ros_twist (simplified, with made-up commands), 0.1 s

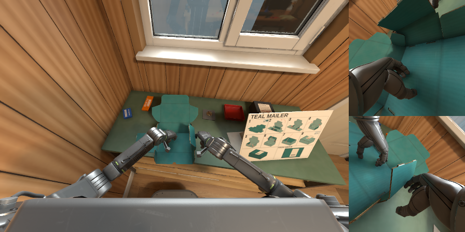R 407 -145 77, 7 0 -100, 96 25 7, 49, tips 13 9 105, 21 72 106, 3 69 106, -11 69 102, -23 71 92. L 437 21 16, -4 4 -100, -72 69 6, 40, tips 13 -13 105, 18 -66 105, 3 -65 105, -10 -66 102, -23 -67 92. Base. Head 0 54. Camera 122 0 720, 59 0 -81, 0 -100 0

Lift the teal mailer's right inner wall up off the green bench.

right_twist: {linear: {x: 0.003, y: -0.072, z: 0.048}, angular: {x: 0.00, y: 0.00, z: 0.00}}
right_gripper: {position: 0.049}
right_thumb: {thumb_x: 0.000, thumb_y: 0.000, thumb_z: 0.000}
right_index: {index_x: -0.013, index_y: -0.001, index_z: 0.001}
right_middle: {middle_x: 0.000, middle_y: 0.000, middle_z: 0.000}
right_ring: {ring_x: 0.000, ring_y: 0.000, ring_z: 0.000}
right_little: {little_x: 0.000, little_y: 0.000, little_z: 0.000}
left_twist: {linear: {x: 0.000, y: 0.000, z: 0.000}, angular: {x: 0.00, y: 0.00, z: 0.00}}
left_gripper: {position: 0.045}
left_thumb: {thumb_x: 0.000, thumb_y: 0.000, thumb_z: 0.000}
left_index: {index_x: 0.000, index_y: 0.000, index_z: 0.000}
left_middle: {middle_x: 0.000, middle_y: 0.000, middle_z: 0.000}
left_ring: {ring_x: 0.000, ring_y: 0.000, ring_z: 0.000}
left_little: {little_x: 0.000, little_y: 0.000, little_z: 0.000}
cmd_vel: {linear: {x: 0.000, y: 0.000}, angular: {z: 0.00}}
head: {pan: 0.00, tilt: 0.00}
